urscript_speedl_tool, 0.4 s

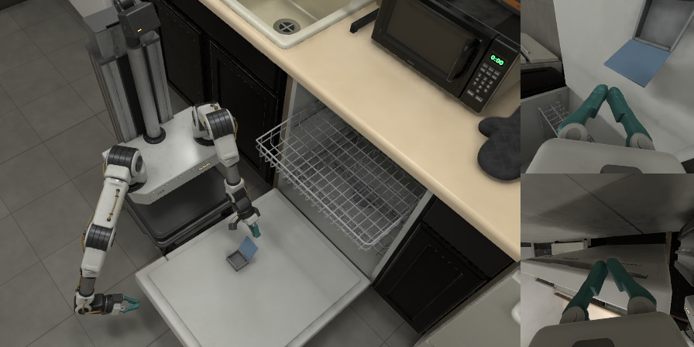R -396 1749 572, 89 44 14, -27 23 94, 0. L 61 1584 802, 42 77 -49, -49 64 58, 0. Camera 1918, 4 82 57, 100 -5 0

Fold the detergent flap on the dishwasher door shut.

speedl(in_tool([-0.035, -0.010, 0.097, 0.00, 0.00, 0.00]), a=5) # right
rq_move(255) # right
speedl(in_tool([0.022, 0.043, 0.071, 0.00, -0.02, -0.01]), a=5) # left
rq_move(255) # left
